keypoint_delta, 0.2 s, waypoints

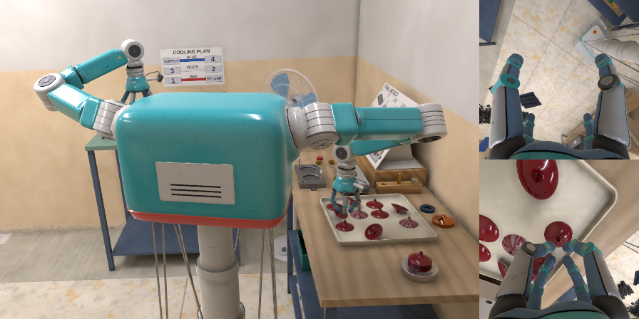R 325 722 1327, 1 100 0, -98 1 20, 20, tips 0 -17 124, 16 0 123, 0 16 123, -17 0 123. L -370 399 1515, 0 100 0, 98 0 -21, 126, tips 0 73 123, 73 0 123, 0 -73 123, -73 0 123. Base. Camera 796, -2 37 93, 100 5 0

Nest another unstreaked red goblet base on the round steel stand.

R501522500505500499496501501i500500500m500500500r500500500 L500500500 B500500500
